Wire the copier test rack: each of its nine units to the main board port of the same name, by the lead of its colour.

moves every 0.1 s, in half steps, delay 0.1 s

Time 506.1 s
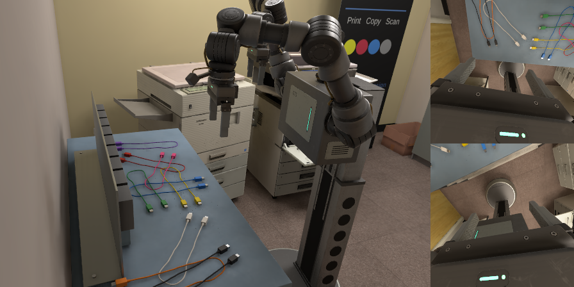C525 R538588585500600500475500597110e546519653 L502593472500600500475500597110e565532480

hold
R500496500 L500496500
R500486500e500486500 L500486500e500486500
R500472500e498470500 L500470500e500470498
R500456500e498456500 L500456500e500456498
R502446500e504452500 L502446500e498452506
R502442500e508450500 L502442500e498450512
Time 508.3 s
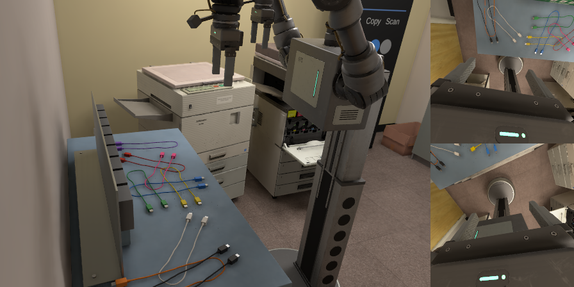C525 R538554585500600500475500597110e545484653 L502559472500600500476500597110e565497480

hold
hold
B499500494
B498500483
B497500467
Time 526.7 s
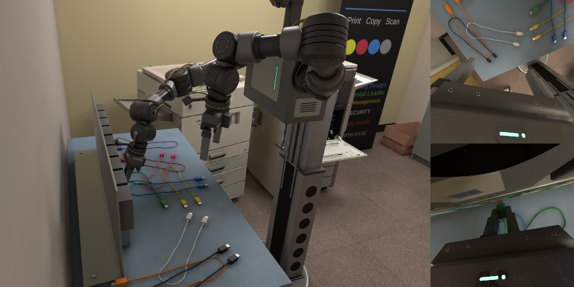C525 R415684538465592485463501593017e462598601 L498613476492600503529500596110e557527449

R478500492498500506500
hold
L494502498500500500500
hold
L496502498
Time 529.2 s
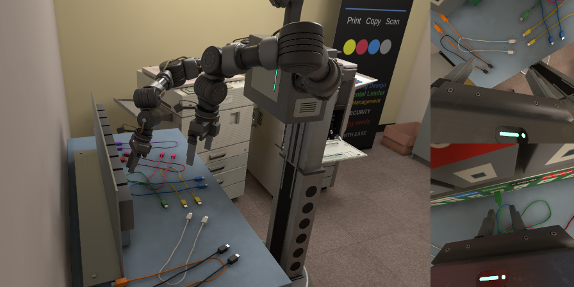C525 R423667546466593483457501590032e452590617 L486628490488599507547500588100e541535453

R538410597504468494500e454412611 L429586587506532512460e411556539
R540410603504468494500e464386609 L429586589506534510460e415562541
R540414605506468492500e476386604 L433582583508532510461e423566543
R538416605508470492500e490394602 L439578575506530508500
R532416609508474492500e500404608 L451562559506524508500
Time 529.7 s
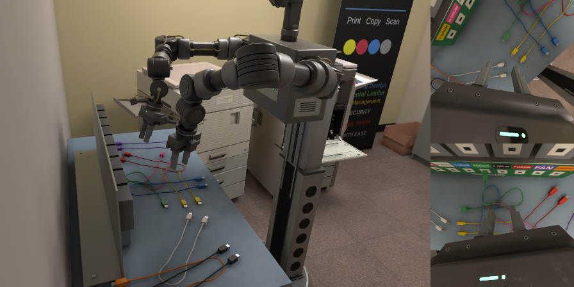C525 R432646571475594479435500576032e444566644 L469649511484597516569500573032e520550464

R528420612508478490500e510410608 L467542543504516506500
R522422618510482488500e520414608 L482520520502508504500
R518424618512484488500e530414600 L494506508
R514428622514488488500e540414593
R508430624514492488500e545420591
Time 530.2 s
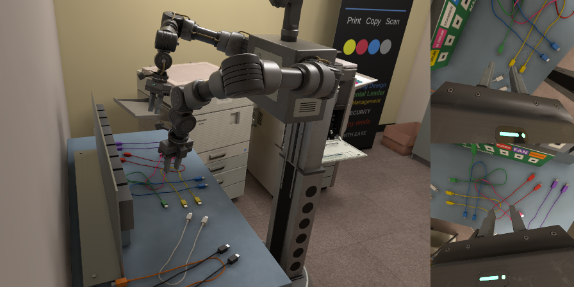C525 R437627599486598483424500565032e450544669 L464655517483597519574500567032e515555468

R504438618514496488500e549426581
R502442610514496490500e547442569
R501454588512496492500e539456551
R501468562508498494500e531464534
R501482532
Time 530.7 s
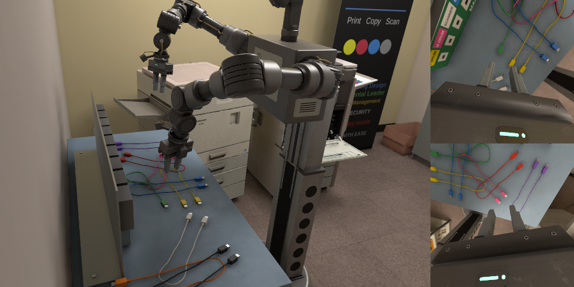C525 R438614623494599492422500562032e460531685 L464654517482597519574500567032e515555468

R500492512502500498500
hold
hold
hold
B500500497
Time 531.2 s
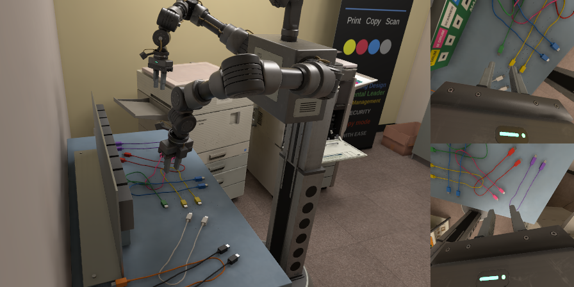C525 R438613625495600493422500562032e461530686 L464655517482597519574500567032e515555468

B500500490
B500500478
R500500502 L500500502 B500500465
B500500453
R500500506 L498500506 B500500443
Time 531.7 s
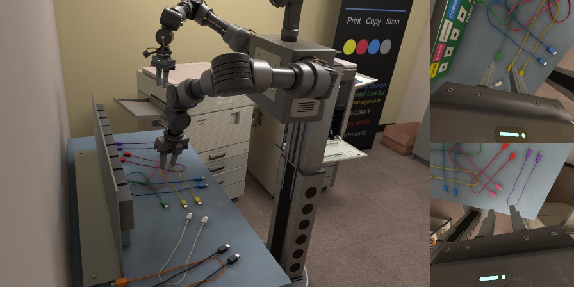C525 R441613634494600493426500568032e466530692 L459655525484597520579500562032e509555471

B500500435
R502500504 B500500429
B500500424
L502498500 B500500418
B500500416
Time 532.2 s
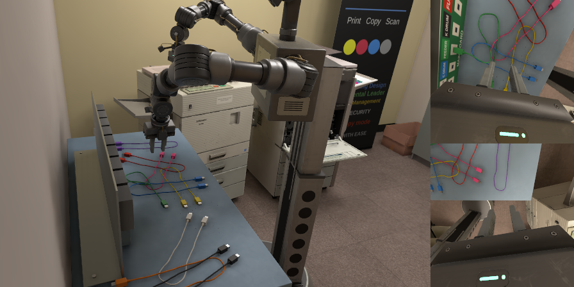C525 R457613671493600495448500585032e499530721 L444655561490597524593500538032e476555497

B500500417
B500500420
B500500423
B500500428
B500500435
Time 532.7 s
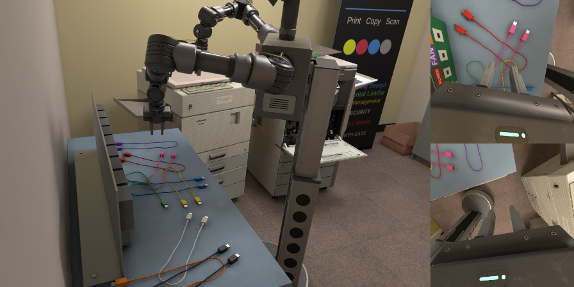C525 R483613703491600497474500596032e538530739 L440655600497597526599500511032e453555530

B500500444
B500500455
B500500466
R498498496 L498500496 B500500478
L498500494 B500500490
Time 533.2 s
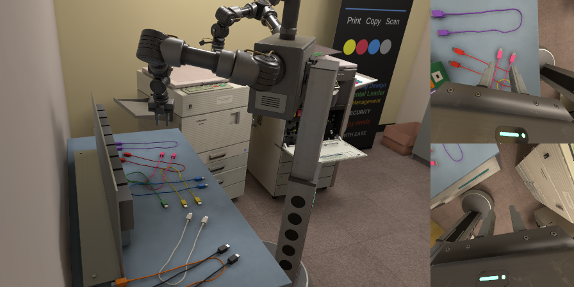C525 R500613716491600498489500599032e560530743 L443655621501597526600500495032e444555550

R496498496
R496500496
hold
hold
hold
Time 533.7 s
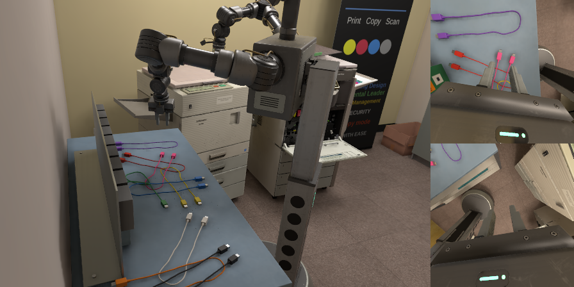C525 R500613716491600499489500599032e560530743 L443655621501597526600500495032e444555550

hold
hold
L500500498
hold
hold
L498520500504500500500
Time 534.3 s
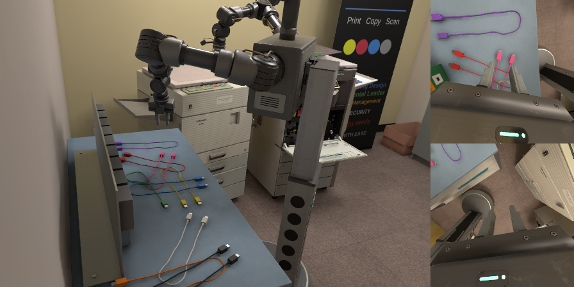C525 R500613716491600499489500599032e560530743 L443655621501597526600500495032e444555550

L496546500510500500500
L494576500516500500500
L492592500520500498500
L494598498518500498500e498584476
L496596498514500500500
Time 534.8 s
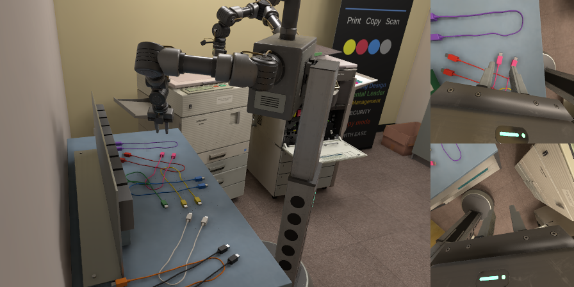C525 R500613716491600499489500599032e560530743 L441670621502593536600500495032e442572544

L498574500e504570492
L500552500504500500500e506560488
L500526500e504534492
Le502514494
hold
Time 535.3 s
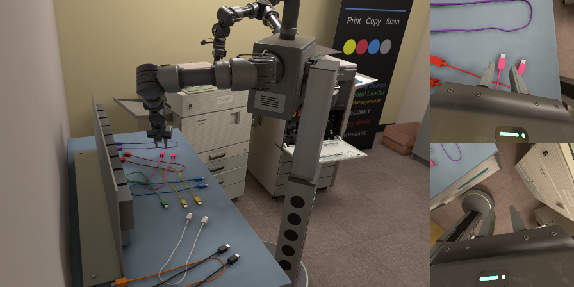C525 R500613716491600499489500599032e560530743 L441684621502591541600500495032e443583543

hold
hold
hold
L502516508
L502534512
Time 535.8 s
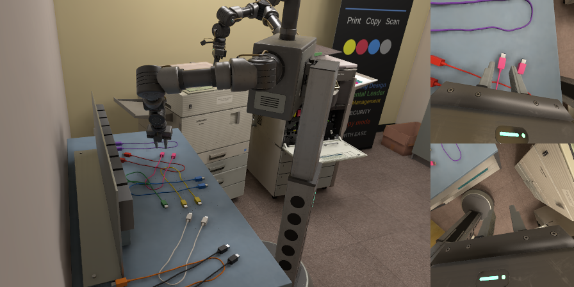C525 R500613716491600499489500599032e560530743 L441685621502591541600500495032e443584543

L502548512498500500500
L500546510
L500540506
L500532502
L500518500
